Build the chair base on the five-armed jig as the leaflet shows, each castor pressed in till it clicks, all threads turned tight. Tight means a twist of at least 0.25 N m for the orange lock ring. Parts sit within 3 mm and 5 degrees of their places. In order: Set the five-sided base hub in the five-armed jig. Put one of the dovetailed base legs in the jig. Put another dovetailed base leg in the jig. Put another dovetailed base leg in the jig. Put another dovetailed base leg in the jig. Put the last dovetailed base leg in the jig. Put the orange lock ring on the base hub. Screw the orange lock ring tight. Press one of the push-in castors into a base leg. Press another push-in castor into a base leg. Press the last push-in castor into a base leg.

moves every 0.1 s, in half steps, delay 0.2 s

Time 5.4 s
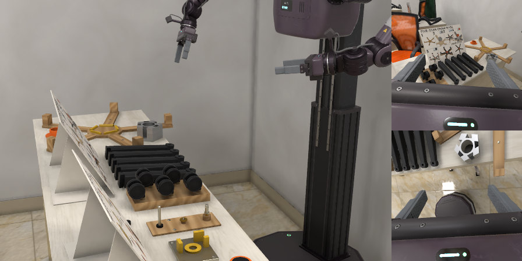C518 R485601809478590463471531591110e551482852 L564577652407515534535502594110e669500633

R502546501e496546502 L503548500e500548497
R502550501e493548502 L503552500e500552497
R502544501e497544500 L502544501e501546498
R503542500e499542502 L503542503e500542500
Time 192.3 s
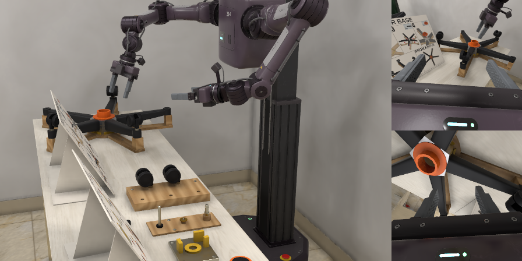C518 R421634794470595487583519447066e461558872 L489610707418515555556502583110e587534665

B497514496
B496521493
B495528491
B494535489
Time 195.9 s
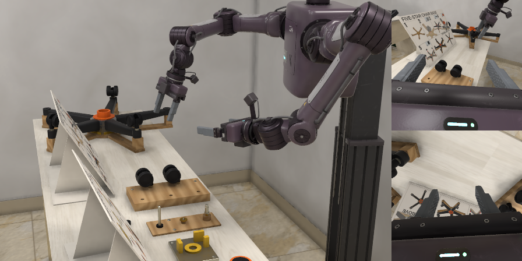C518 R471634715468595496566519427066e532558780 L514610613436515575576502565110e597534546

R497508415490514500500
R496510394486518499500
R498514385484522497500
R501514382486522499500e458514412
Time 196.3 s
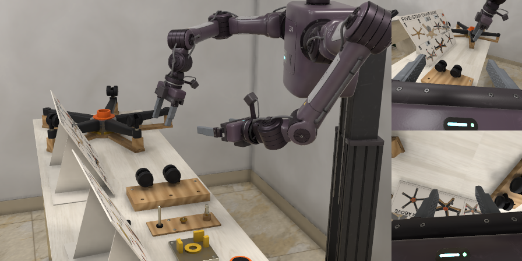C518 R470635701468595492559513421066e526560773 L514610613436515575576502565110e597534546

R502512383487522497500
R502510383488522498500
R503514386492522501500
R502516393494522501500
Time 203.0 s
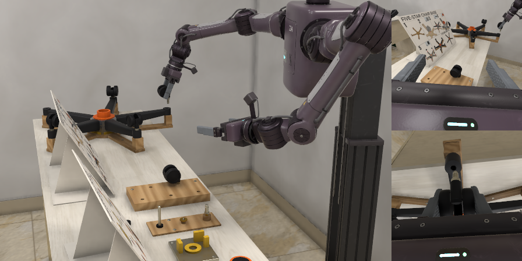C518 R466646827464592489530500405050e554560797 L514610613436515575576502565110e597534546

hold
hold
hold
hold
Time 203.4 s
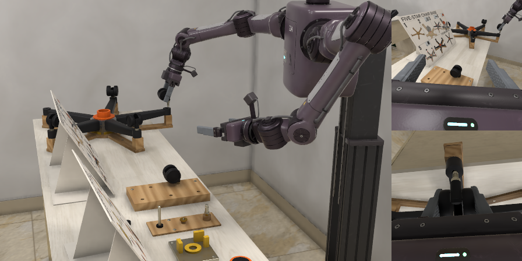C518 R466648828464593489530500405050e553562796 L514610613436515575576502565110e597534546

R503496497
R502494494
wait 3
R501498498
R500500500
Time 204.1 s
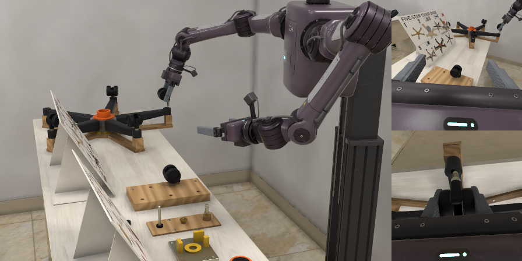C518 R466648827464593489530500405050e553561797 L514610613436515575576502565110e597534546

R499500502500498500500
R499500502
R497502500
R501506498
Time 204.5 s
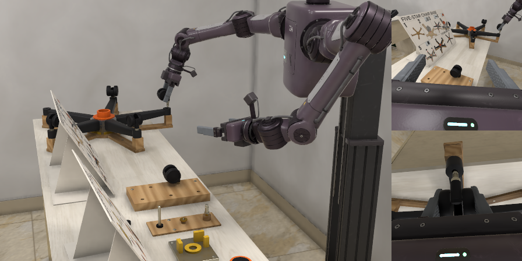C518 R466649828464593488531500405050e552562796 L514610613436515575576502565110e597534546

R503506497
R503506500
R503506500
R504508498
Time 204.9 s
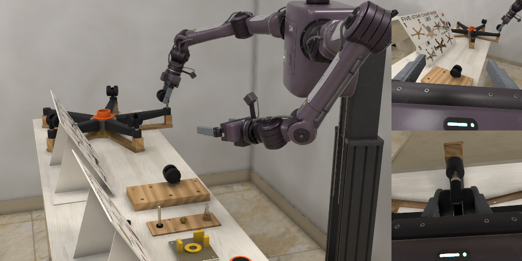C518 R465650828464593488531500405050e550563795 L514610613436515575576502565110e597534546

R504510498
R504510498
R504508498
R504508498
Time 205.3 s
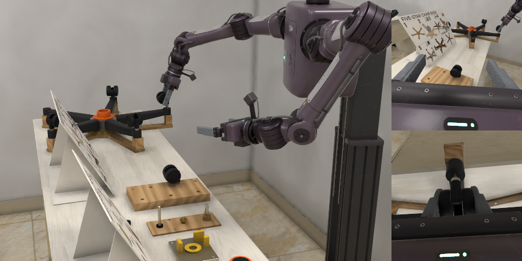C518 R465653828464592488531500405050e550564794 L514610613436515575576502565110e597534546

R504508498
R504508498
R506506499
R506510499
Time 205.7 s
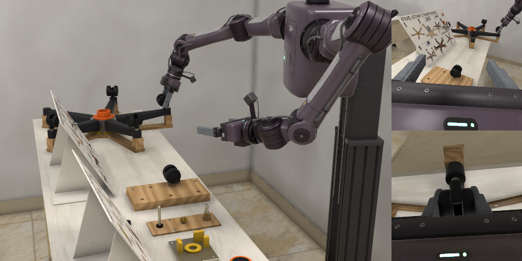C518 R465655828464592488531500405050e549565794 L514610613436515575576502565110e597534546

R506516499
R504520498
R506524499
R506528499
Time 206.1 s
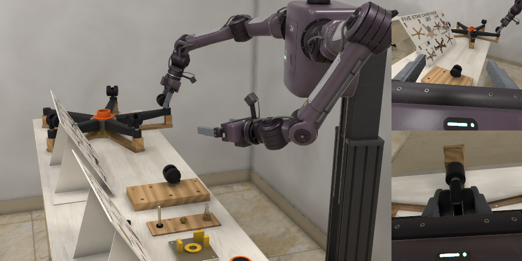C518 R465655828463592489531501405050e548566793 L514610613436514575576502565110e597534546

R504500501
hold
hold
hold
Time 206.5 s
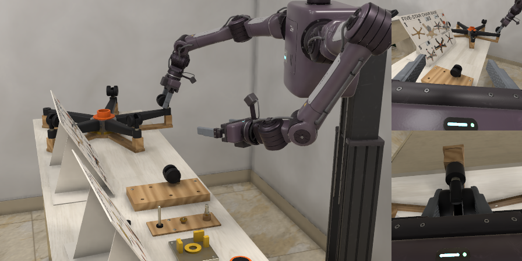C518 R465655828464592488531500405050e548566793 L514610613436515575576502565110e597534546

hold
hold
R506502499501500498517
hold
hold
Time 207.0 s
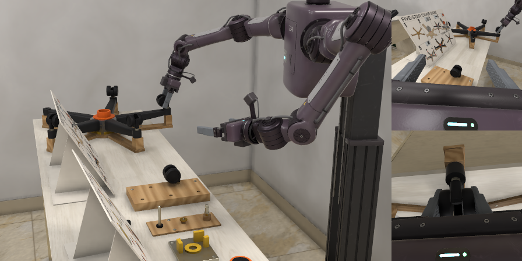C518 R465655828464592488531500405050e548566793 L514610613436515575576502565110e597534546

hold
hold
R503496497500500500500
R503484497
R501462498
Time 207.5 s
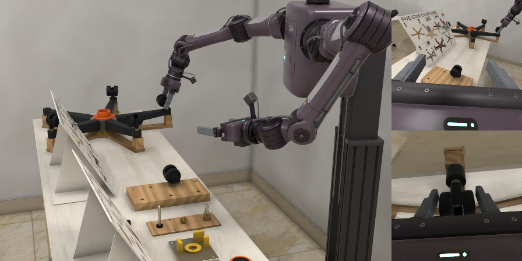C518 R465656828464593488531500405067e548566793 L514610613436515575576502565110e597534546

R501442498
R504428498
R503424487
R501430473503500500500
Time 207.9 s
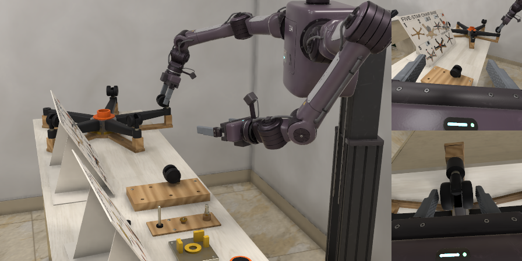C518 R465649828464593489531500405067e550562795 L514610613436515575576502565110e597534546

R499450448507502498500
R497476415513502497500
R495492393515502497500
R497500384515502497500
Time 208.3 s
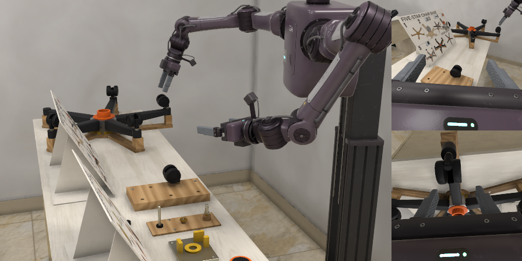C518 R465635822465593491530503405067e557557799 L514610613436515575576502565110e597534546

R496504381515502497500e488496496
R499504378513500497500e475494490
R500502376508500496497
R505504377
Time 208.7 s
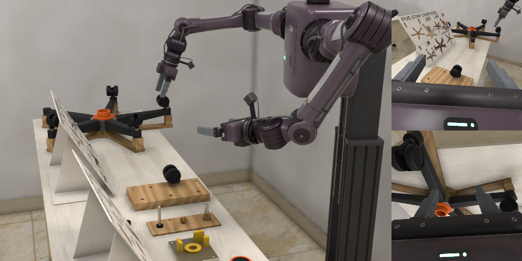C518 R464635797467594503529514405067e560557800 L514610613436515575576502565110e597534546

R505504377500498497500
R507504377498498496500
R509502375495498496500e445498466
R510504377495498496500
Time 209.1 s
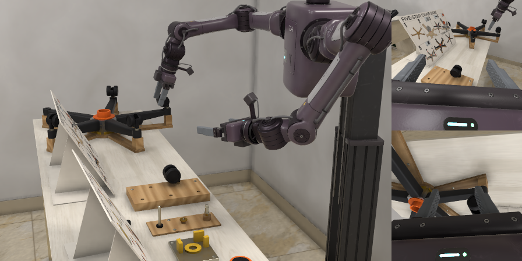C518 R464636770469595507529517406064e551557796 L514610613436515575576502565110e597534546

R510502377493498496500
R511504375491498495500
R514504375492498494500
R516504376494498495500e441490436
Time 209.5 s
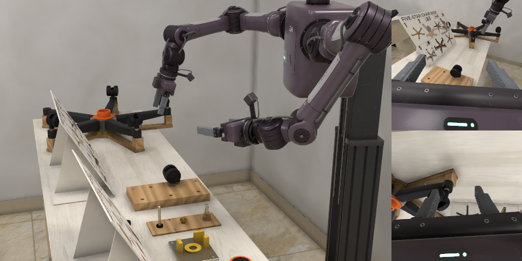C518 R465637742471596503531513406064e540558788 L514610613436515575576502565110e597534546

R517504377495498493500e442480429
R520502380495498491500e444478420
R525504378496498489500e445482409
R526502379497498487500e451480398 Le498504499
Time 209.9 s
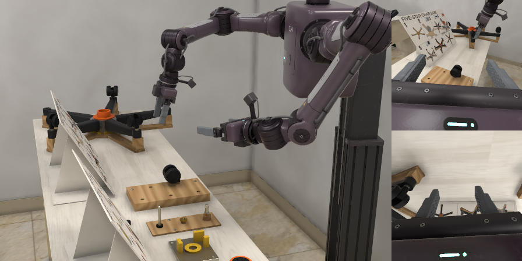C518 R468638714475597498532507406064e527557774 L514610613436515575576502565110e597534546

R532504382500500484500e459476392
R534502383503500484500e467466375
R537502385504498483500e479462367
R537502388504498480500e492476367
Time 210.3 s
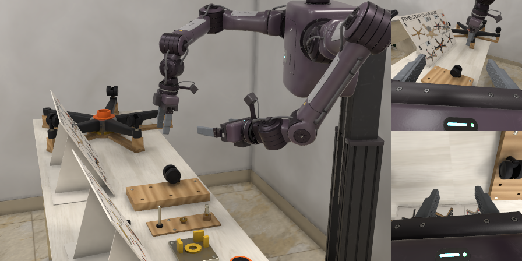C518 R474639687486599497533502406064e516552752 L514610613436515575576502565110e597534546

R534512401504498483500
R527532426502500488500
R518544455501500493500
R510540485
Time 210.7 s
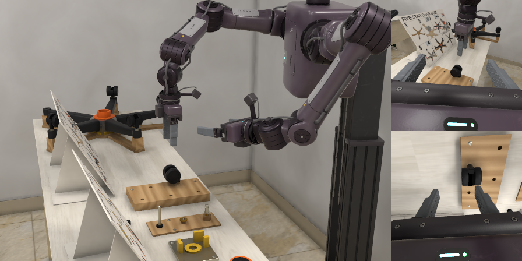C518 R482642660501600501535501406064e514549720 L514610612436514575576502565110e597534546

R506526499
R503512503
hold
hold
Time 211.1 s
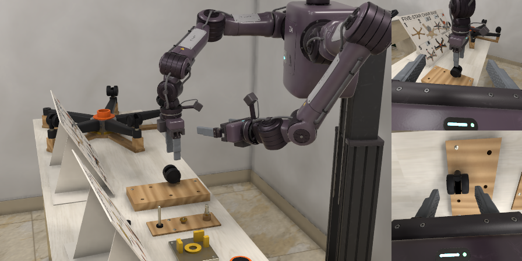C518 R483649656503600501535500406064e514553716 L514610613436515575576502565110e597534546

hold
hold
R502498504
R502500507
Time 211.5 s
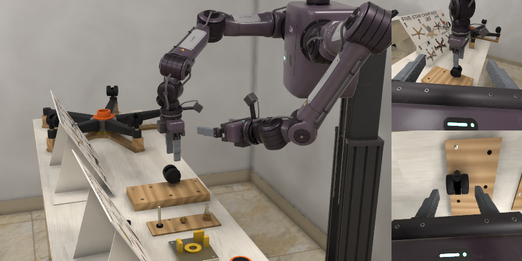C518 R483650655503600501535500406064e514554716 L514610613436515575576502565110e597534546

hold
hold
hold
R504516501500504500500
R507534498498508499500
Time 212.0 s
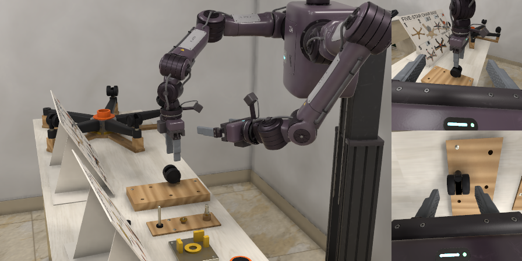C518 R483650656503600501535500406064e514554716 L514610613436515575576502565110e597534546

R507544498
R504548501500502500500
R504552501
R506552502e508530481
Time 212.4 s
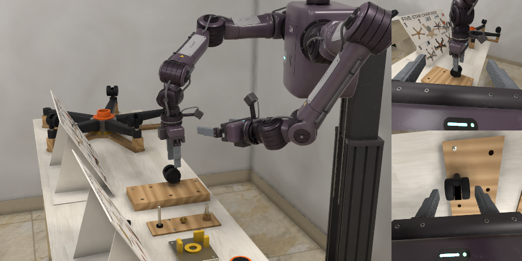C518 R484658655504600501531499405064e515560714 L514610613436515575576502565110e597534546

R503546503e508524481
R503536503
R503520503
hold
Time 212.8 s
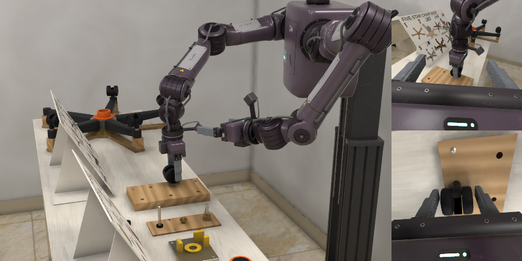C518 R484669656504600501531500405064e516566711 L514610613436515575576502565110e597534546

hold
R503498503500500500474
hold
hold
hold
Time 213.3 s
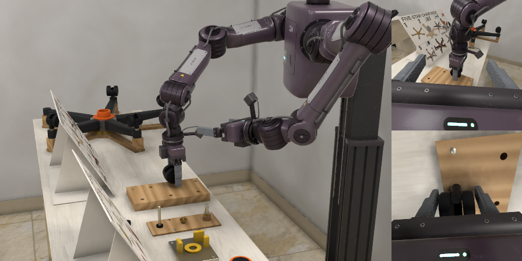C518 R484671656504600501531500405064e516566711 L514610613436515575576502565110e597534546

hold
hold
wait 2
R503478503
R502456504
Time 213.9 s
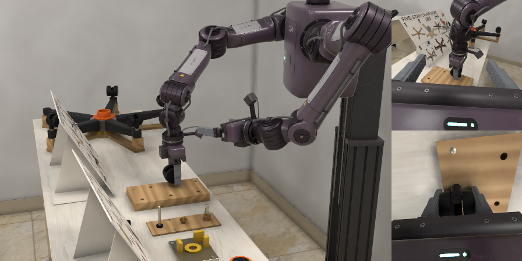C518 R484671656504600501531500405050e516566711 L514610613436515575576502565110e597534546

R501438508497498503500
R499432520495496509500
R496440549491486521500e484468595
R493454575488478531500
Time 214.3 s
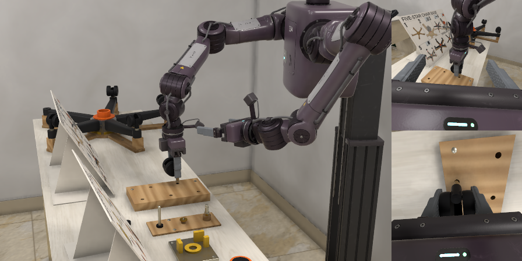C518 R484663656503600500532499405050e515561715 L514610613436514575576502565110e597534546

R494464599488472537500
R501472612492468535500
R509476616501468524500e535470624
R514478619510468516500e540466600
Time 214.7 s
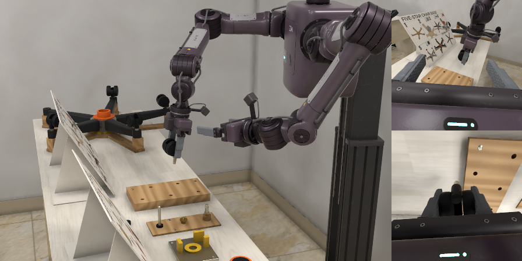C518 R483652671481598491546501411050e514554743 L514610613436515575576502565110e597534546

R519480619516470508500e546464589
R524480620517472504500e549472579
R528480621519472502500e558476578
R533482617519474502500e565486576
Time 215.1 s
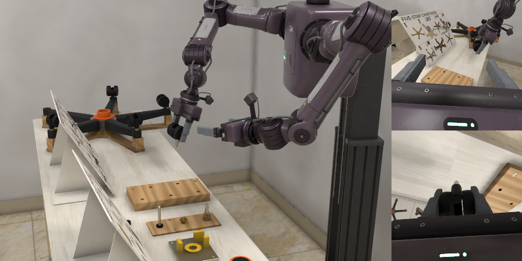C518 R485647697470595490565513425050e523546768 L514610613436514575576502565110e597534546

R535484606517476501500e570508575
R531486592516478500500e566514562
R526490573513484497500
R518492551508490499500
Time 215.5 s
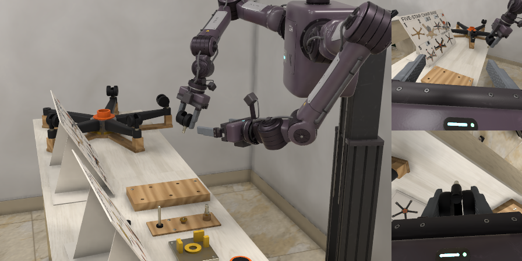C518 R492643722470595497579523443050e539544786 L514610613436515575576502565110e597534546

R510494526506494499500
hold
hold
hold
